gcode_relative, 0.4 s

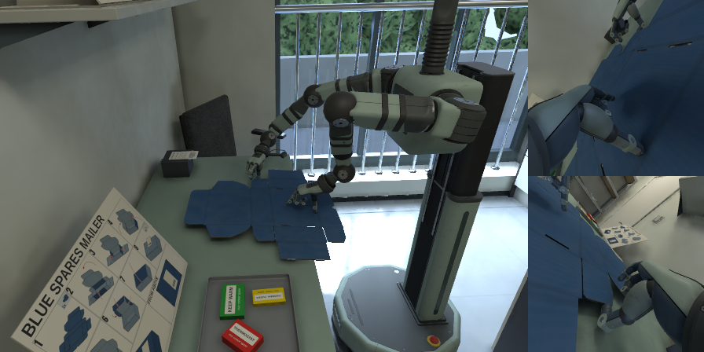R 598 -170 21, 23 41 -88, 41 78 47, 31, tips 12 9 91, 13 70 91, 5 36 62, -9 34 55. L 436 27 18, 22 0 -97, -94 26 -21, 61, tips 12 11 103, 13 -88 104, 5 -36 62, -8 -33 56. Base. Camera 599 1022 693, -3 -88 -48, -100 5 -2

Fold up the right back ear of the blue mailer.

T1 G91 G1 X-0.4 Y12.0 Z0.0 A0.0 B0.0 C0.0 S31.4
T2 G91 G1 X2.3 Y0.8 Z-2.7 A0.2 B10.3 C0.0 S59.9
T2 M100 (thumb) 1.2 -0.3 -0.3
